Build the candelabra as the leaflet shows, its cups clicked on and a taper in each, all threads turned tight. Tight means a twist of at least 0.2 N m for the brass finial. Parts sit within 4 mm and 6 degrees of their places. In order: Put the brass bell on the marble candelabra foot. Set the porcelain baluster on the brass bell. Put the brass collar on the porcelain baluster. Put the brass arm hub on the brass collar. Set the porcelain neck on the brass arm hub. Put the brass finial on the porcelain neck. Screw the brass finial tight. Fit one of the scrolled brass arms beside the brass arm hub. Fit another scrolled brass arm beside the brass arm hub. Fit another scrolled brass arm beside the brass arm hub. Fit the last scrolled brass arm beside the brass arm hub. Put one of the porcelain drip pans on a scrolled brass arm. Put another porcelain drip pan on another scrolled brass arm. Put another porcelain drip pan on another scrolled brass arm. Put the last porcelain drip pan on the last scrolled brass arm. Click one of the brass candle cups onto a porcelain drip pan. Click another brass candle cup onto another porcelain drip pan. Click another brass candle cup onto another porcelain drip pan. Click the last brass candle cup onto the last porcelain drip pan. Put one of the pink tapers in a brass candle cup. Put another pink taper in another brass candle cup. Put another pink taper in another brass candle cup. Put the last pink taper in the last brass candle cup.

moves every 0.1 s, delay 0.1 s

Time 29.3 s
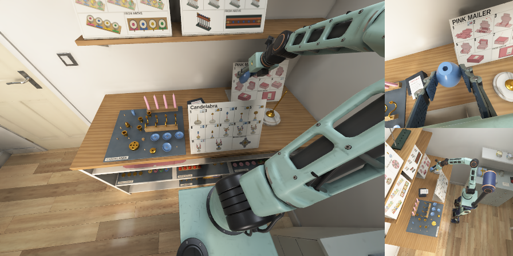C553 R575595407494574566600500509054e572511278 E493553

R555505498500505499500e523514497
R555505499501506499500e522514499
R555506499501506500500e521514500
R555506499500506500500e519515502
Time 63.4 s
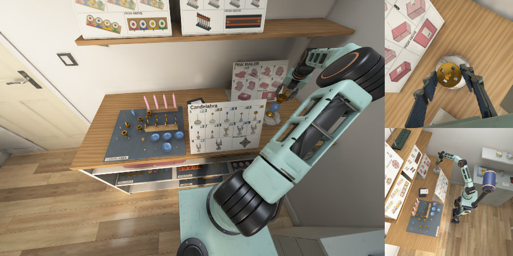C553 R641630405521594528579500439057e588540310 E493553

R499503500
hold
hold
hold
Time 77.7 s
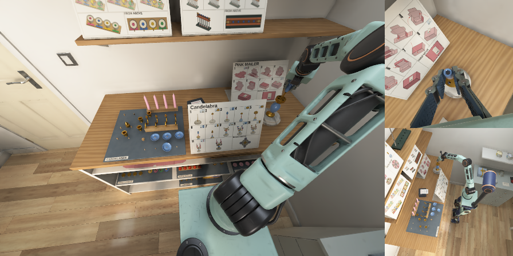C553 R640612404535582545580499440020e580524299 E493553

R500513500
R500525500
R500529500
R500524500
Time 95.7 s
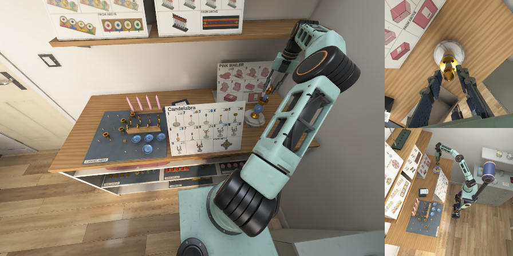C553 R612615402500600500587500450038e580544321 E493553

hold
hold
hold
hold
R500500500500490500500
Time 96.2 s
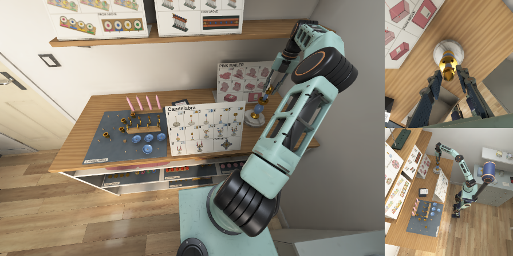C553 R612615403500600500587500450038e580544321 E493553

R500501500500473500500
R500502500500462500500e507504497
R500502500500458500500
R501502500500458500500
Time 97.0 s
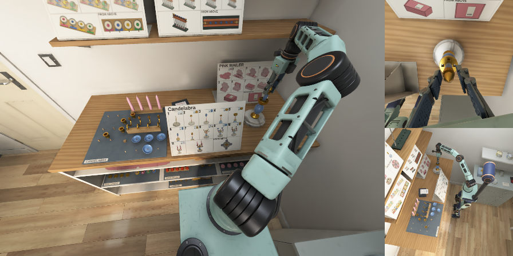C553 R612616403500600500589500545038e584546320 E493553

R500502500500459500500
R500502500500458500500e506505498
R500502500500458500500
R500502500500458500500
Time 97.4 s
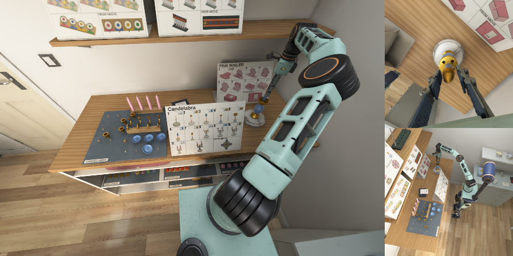C553 R612617403500600500544500590038e586548319 E493553

R499502500500458500500
R500502500500459500500
R500502500500458500500e506506499
R500502500500458500500
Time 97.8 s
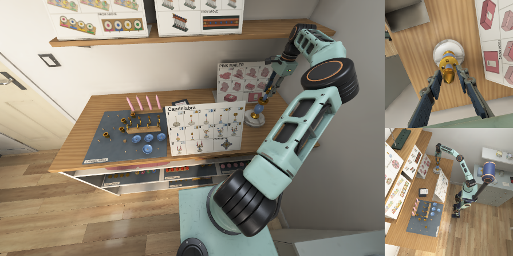C553 R612617403500600500482500598038e587549319 E493553

R501503500500459500500
R500502500500458500500
R500502500500458500500
R500502500500467500500
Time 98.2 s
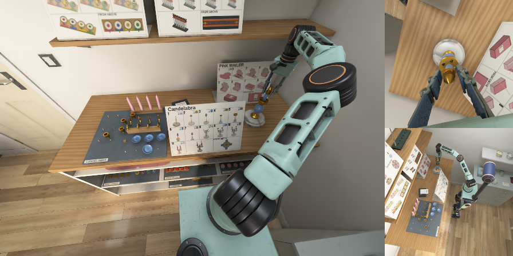C553 R612618403500600500426500568038e589552318 E493553

R500501500500485500500
hold
hold
R500500500500501500462
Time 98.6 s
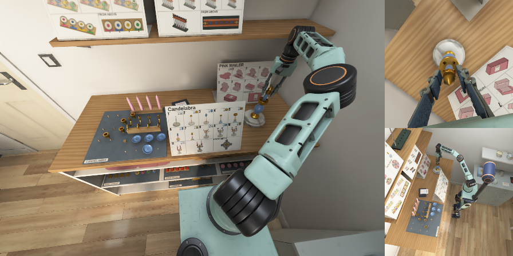C553 R612619403500600499409500542038e590552318 E493553

hold
hold
hold
hold
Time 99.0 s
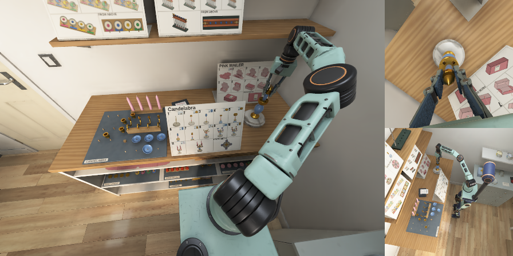C553 R612619403500600499410500543026e590552318 E493553

hold
R501499500500512499500
R501499500500533499500e499498499
R500499500500548500500
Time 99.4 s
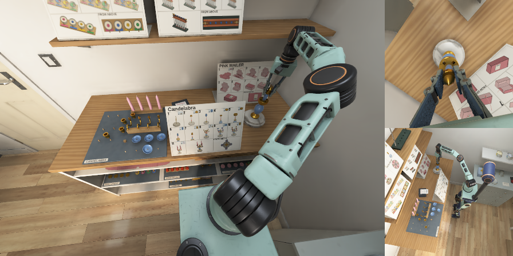C553 R612619403500600500413500549025e589552318 E493553

R500499500500553500500
R500499500500553499500
R500499500500553499500
R500499500500553500500
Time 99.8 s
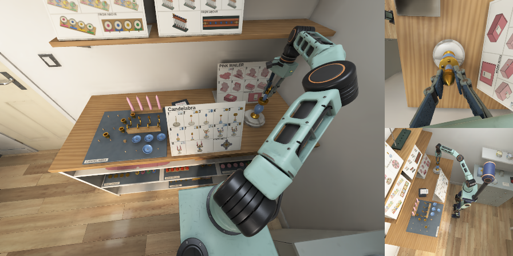C553 R612619403500600500472500596025e588550318 E493553

R500499500500554500500e496498502
R500499500500553500500
R500499501500554500500
R500499501500554500500
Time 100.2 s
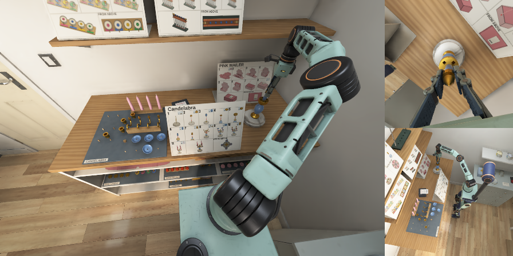C553 R612619402500600500549500587025e586548319 E493553

R500499501500552500500
R500499501500553500500
R500499501500553500500e496497501
R500499501500553500500
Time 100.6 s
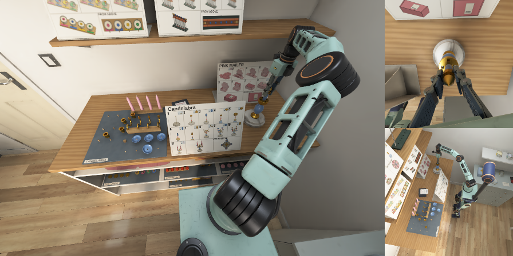C553 R612619403500600500597500523025e583546320 E493553

R500499501500554500500
R500499501500553500500
R500499501500553500500
R500499501500553500500
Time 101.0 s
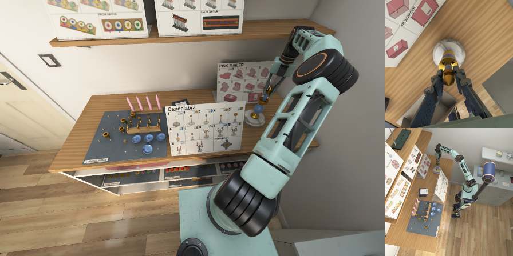C553 R612619402500600500584500445025e581545321 E493553

R500499501500553499500e496498502
R500499501500554499500
R500499501500553500500
R500499501500553500500
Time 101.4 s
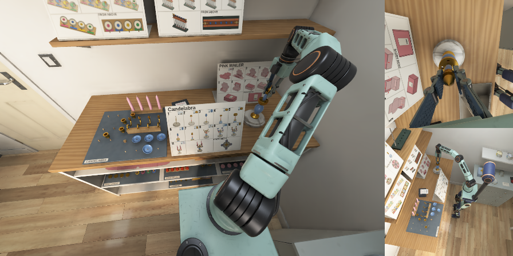C553 R612620403500600499518500402025e579544322 E493553

R500499501500553500500
R500499501500554499500
R500499501500553499500
R500499501500553500500
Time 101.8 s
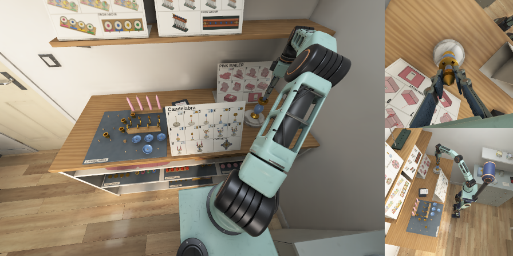C553 R612620403500600499441499419025e575543324 E493553

R500499501501553500500
R500499501501553499500e495497501
R500499501500553499500
R500499501500542500500
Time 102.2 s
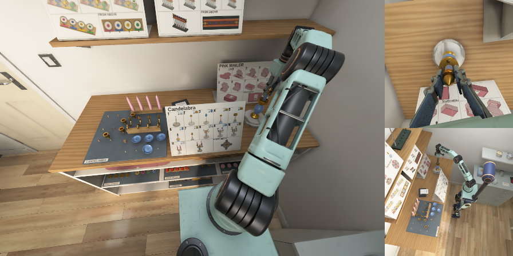C553 R612620402500600500401500486025e573542325 E493553

R500499501500520499500
hold
hold
R500499501500499500512
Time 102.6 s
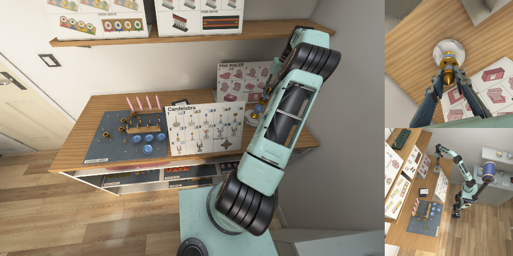C553 R612619403500600500403500525025e571542326 E493553

hold
hold
hold
hold
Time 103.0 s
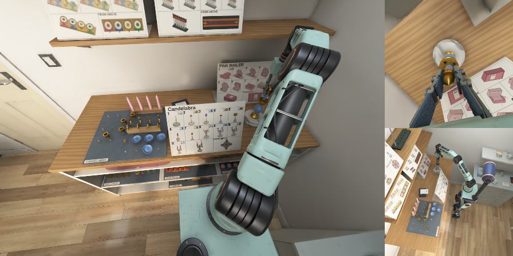C553 R612619403500600499403500525025e571542326 E493553

hold
R499501499500496500500
R499501499500477500500
R500500500500457500500
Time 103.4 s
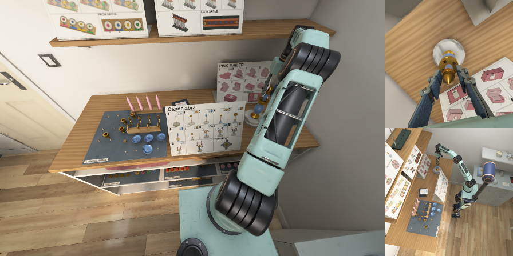C553 R612619403500600500402500522037e571542326 E493553

R501500500500448500500
R501500500500447500500
R500500500500446500500e509502495
R500500500500448500500
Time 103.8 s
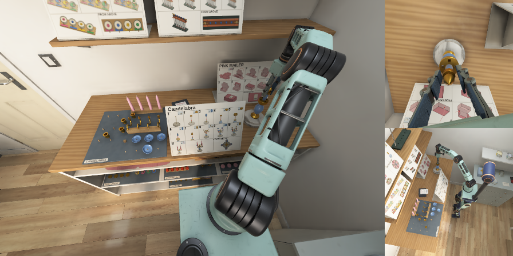C553 R612619403500600500413500451037e573542325 E493553

R500501499500447500500
R500500500500447500500
R500499500500447500500
R500500500499447500500
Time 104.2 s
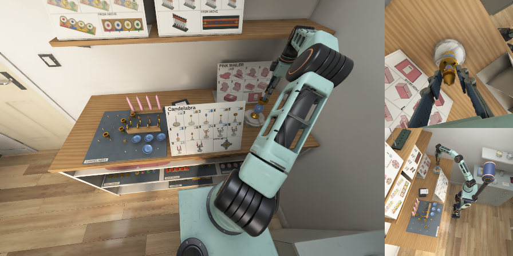C553 R612619403500600500475500403037e577543323 E493553

R500500500499447500500e508505497
R500500500500447500500
R501501499500447500500
R500500500500447500500
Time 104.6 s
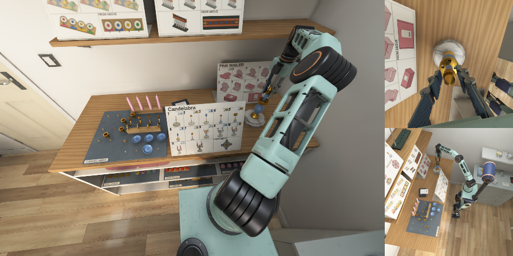C553 R612619403500600500553500415037e580544321 E493553

R499500500500448500500
R500500500500447500500
R501500500499447500500e508508497
R500500500499447500500
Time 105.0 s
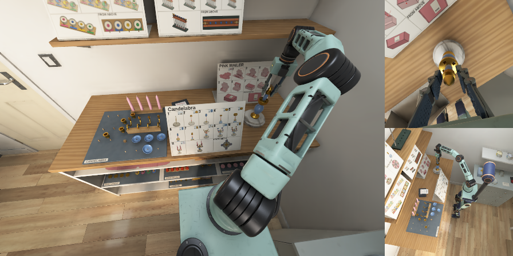C553 R612619403500600500598500480037e582545320 E493553

R500501500500446500500
R500500500500447500500
R500500500500447500500
R500500500500446500500
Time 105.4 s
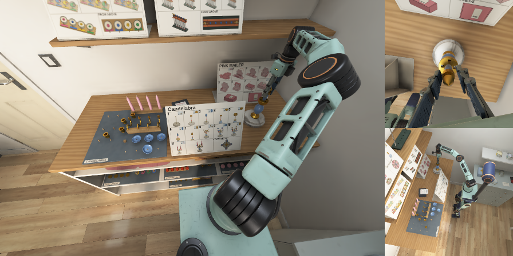C553 R612619403500600500582500557037e585547319 E493553

R500500499500447500500
R500500500500447500500
R500500501500446500500e506508499
R500500500500447500500
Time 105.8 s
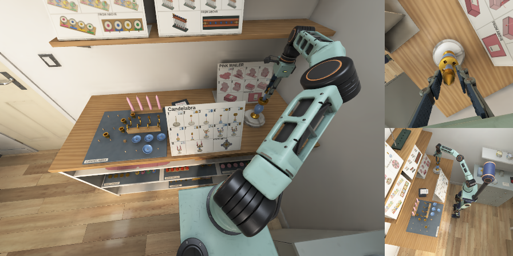C553 R612619403500600500514500599037e587549319 E493553

R500501499500448500500
R500500500500447500500
R500500501500447500500
R500500500500450500500e505505499
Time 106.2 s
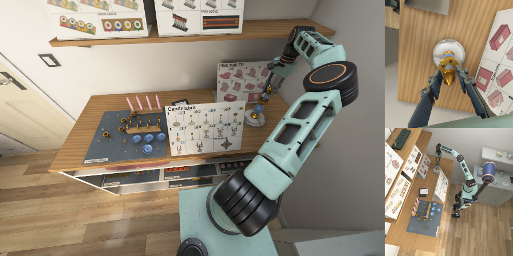C553 R612619403500600500438500578037e589551318 E493553

R500500499500469499500
R500500500500489500500
hold
R500501500500501500463
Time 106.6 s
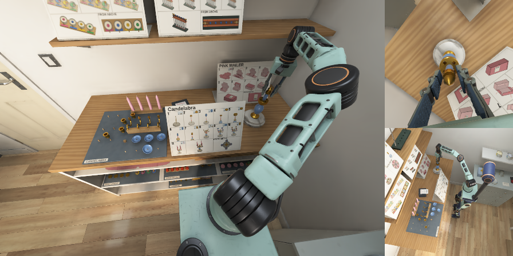C553 R612619403500600500408500540037e590552318 E493553

hold
hold
R500499501500500500500
hold
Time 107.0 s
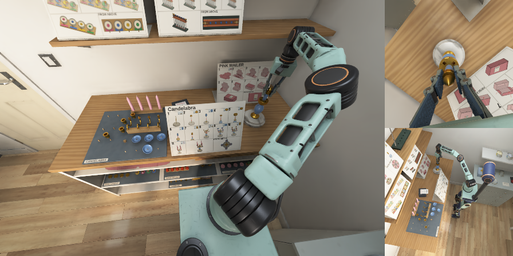C553 R612619403500600500409500541025e590552318 E493553

hold
R501499500500504500500
R501499500500522500500
R501499500500542500500
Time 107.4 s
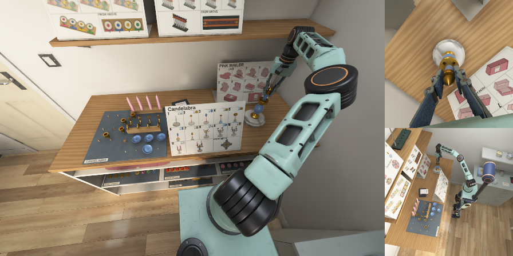C553 R612619403500600500410500543025e590553318 E493553

R501499500500552500500
R501499500500553500500e497497501
R501499500500553500500
R501499500500553500500
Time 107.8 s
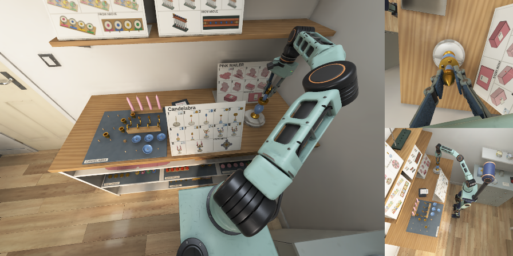C553 R612619402500600500460500592025e589551318 E493553

R501499501500553499500
R501499500500554499500
R501499500500554500500e496496501
R501499500500553500500
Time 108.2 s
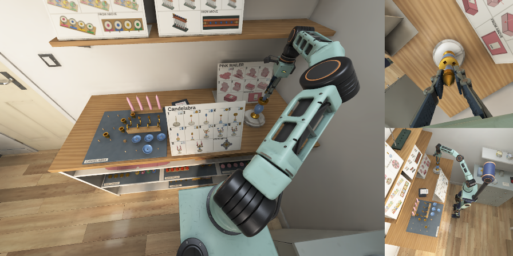C553 R612619403500600500539500592025e586548319 E493553

R501499500500553500500
R501499500500554500500
R500499500500554500500e495497502
R500499500500554500500
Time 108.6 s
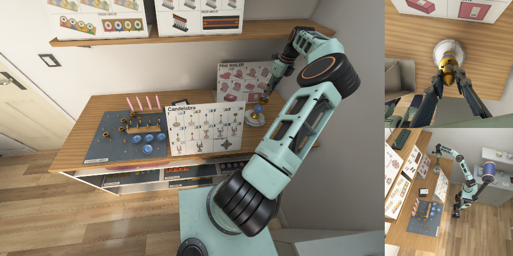C553 R612620403500600500594500535025e584547320 E493553

R500499500500554500500
R500499500500553500500
R500499500500554500500
R500499501500554500500e495498502
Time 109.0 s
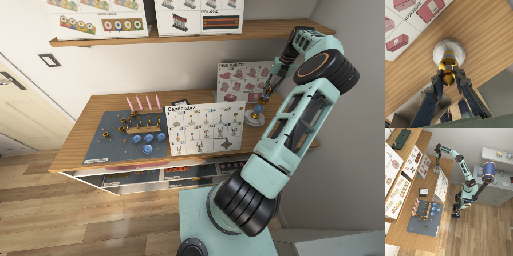C553 R612619403500600500590500456025e581545321 E493553

R500499501500553500500
R500499501500553500500
R500499501500553500500
R500499501500554500500
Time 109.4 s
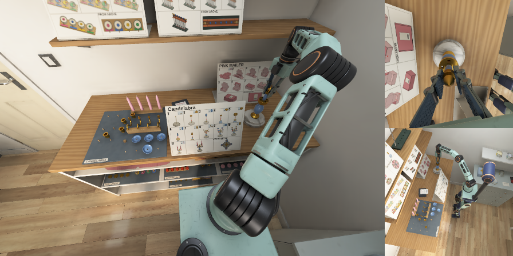C553 R612620403500600500529500404025e579544322 E493553

R500499501500553499500
R500499501500553499500e495498502
R500499501500553500500
R500499501500554500500
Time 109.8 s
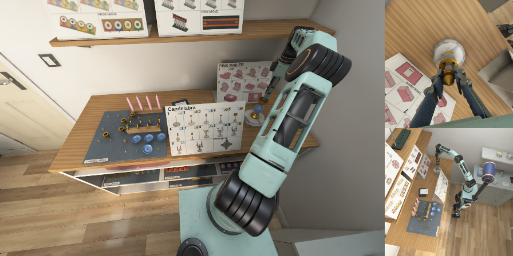C553 R612620402500600500451500413025e576543323 E493553

R500499501500554500500
R500499501500554500500
R499499501500554499500
R499499501500550499500
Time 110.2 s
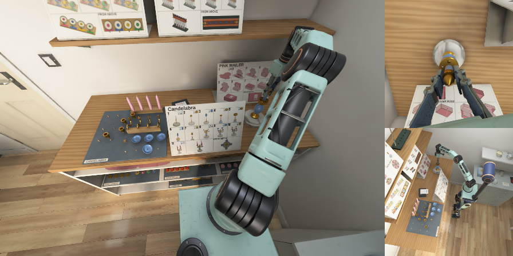C553 R612620402500600499403499476025e573542325 E493553

R500499501500531500500
hold
hold
hold
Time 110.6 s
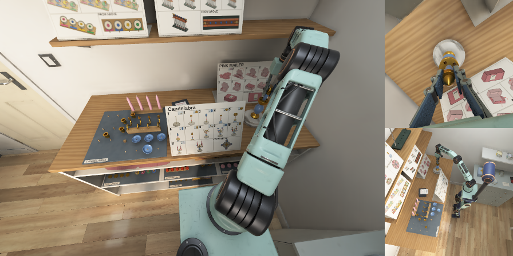C553 R613620402499600499403500524025e571542326 E493553

R500499501500500499512
hold
hold
hold
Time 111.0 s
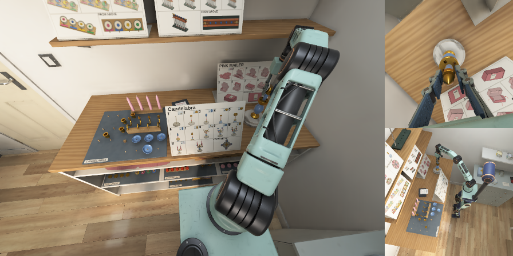C553 R613619403500600500403500525037e571542326 E493553

hold
hold
R499500500500487500500
R500500500500466501500e508501495
R501500500500452500500
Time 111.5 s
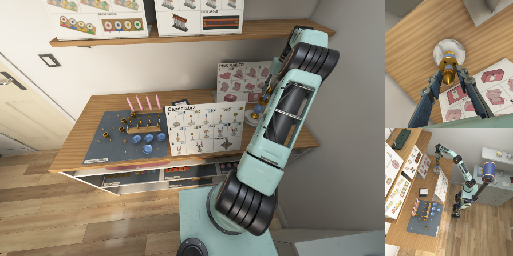C553 R612619403500600500401500517037e571542326 E493553

R501500500500448500500
R499500500500447500500
R500500499500447500500
R500500500500447500500
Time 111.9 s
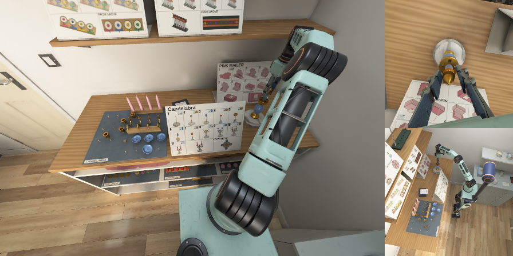C553 R612620403500600500417500444037e574542324 E493553

R500500500499446500500e509505497
R500501500499447500500
R501500500500447501500
R500499500500447500500
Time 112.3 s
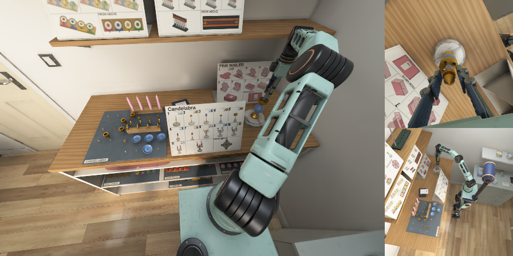C553 R612620403500600500485500401037e577543323 E493553

R500500500500447500500
R500500500499446500500
R500500500499447500500
R500500500500447500500e509504496
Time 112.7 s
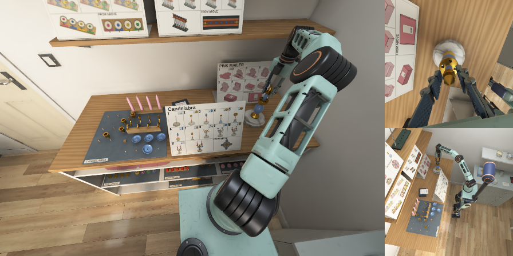C553 R612619403500600500561500421037e580544322 E493553

R500500499500446500500
R501500499500446500500
R500501500500447500500
R500501500499447500500
